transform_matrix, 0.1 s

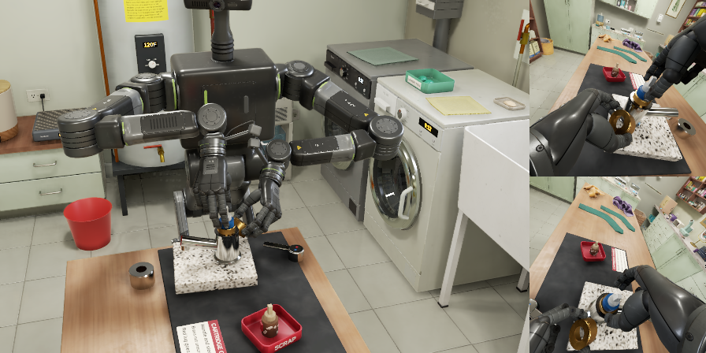R 481 -99 161, 7 15 -99, 92 -39 1, 54, tips 15 12 124, 24 81 125, 6 81 125, -10 40 65, -21 39 59. L 431 -46 90, 20 -76 -62, -97 -25 1, 42, tips 20 -17 124, 24 -74 126, 6 -73 124, -10 -43 56, -22 -42 51. Base. Camera 1572 -306 850, -85 24 -47, 27 96 0
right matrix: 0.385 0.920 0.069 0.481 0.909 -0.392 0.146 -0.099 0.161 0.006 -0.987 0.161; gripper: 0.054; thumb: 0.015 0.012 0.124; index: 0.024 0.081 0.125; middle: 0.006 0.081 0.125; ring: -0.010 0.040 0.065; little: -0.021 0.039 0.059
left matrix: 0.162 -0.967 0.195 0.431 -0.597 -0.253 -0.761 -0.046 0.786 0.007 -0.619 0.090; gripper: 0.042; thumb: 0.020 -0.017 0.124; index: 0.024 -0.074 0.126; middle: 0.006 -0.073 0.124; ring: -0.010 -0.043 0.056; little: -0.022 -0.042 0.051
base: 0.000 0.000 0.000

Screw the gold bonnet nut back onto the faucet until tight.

right matrix: 0.377 0.923 0.072 0.474 0.910 -0.384 0.157 -0.106 0.173 0.007 -0.985 0.196; gripper: 0.057; thumb: 0.015 0.010 0.124; index: 0.024 0.083 0.125; middle: 0.006 0.083 0.125
left matrix: 0.176 -0.965 0.194 0.431 -0.600 -0.262 -0.756 -0.047 0.780 0.017 -0.625 0.094; gripper: 0.027; thumb: 0.021 -0.036 0.121; index: 0.023 -0.066 0.124; middle: 0.006 -0.063 0.121
